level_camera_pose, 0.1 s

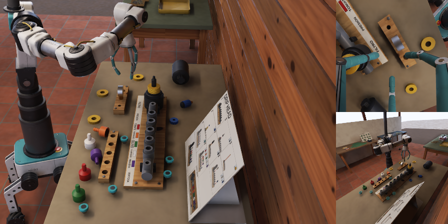R -169 865 1582, 1 100 0, -46 1 89, 69, tips 0 -41 200, 36 20 199, -35 21 199. Base. Camera 1024, 1 56 83, 100 -2 0
R458716646501600500454501589069t500500500i500500500m500500500 B500500500

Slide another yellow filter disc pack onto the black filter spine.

R442723652500600500454500589070
